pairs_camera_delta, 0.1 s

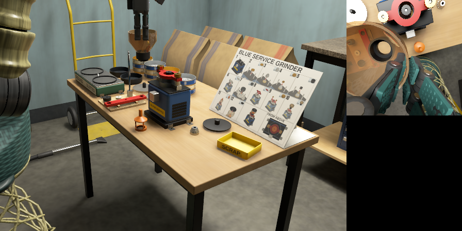R -118 -301 1277, -2 91 41, 2 41 -91, 7. Base. Camera 611, 2 -91 -41

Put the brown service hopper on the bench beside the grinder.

position x=-51 y=+33 z=+21 rotation rx=-0.4 ry=+8.4 rz=+4.4 grip=-7 | base forward=+0 left=+0 turn_left=+0.0
